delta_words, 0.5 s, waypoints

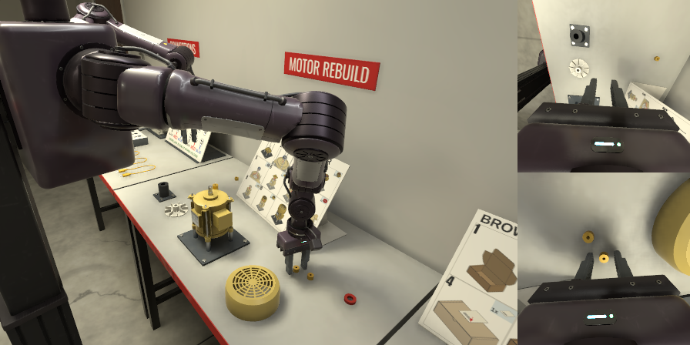R 119 620 678, 1 100 0, -91 1 -41, 38. L -248 394 1090, 0 100 0, 78 0 63, 26. Base. Camera 635, 1 43 90, 100 -2 0

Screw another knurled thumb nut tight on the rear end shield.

R right 0 tipaway 0 close 38 L right 0 B500500500
